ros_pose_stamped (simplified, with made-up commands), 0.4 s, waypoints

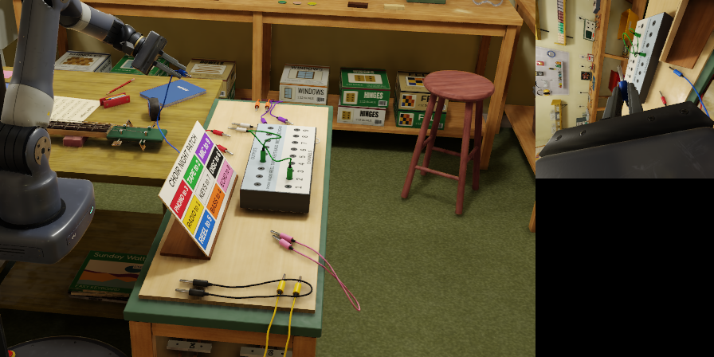R 327 446 299, 89 -11 -44, -43 -50 -75, 14. Base. Camera 772 -1329 998, -9 86 -49, 99 12 2
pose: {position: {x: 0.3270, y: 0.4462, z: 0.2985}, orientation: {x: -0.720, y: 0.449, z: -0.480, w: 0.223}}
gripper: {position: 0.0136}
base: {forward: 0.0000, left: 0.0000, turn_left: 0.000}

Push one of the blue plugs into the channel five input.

pose: {position: {x: 0.3344, y: 0.4437, z: 0.3166}, orientation: {x: -0.563, y: 0.624, z: -0.458, w: 0.290}}
gripper: {position: 0.0000}
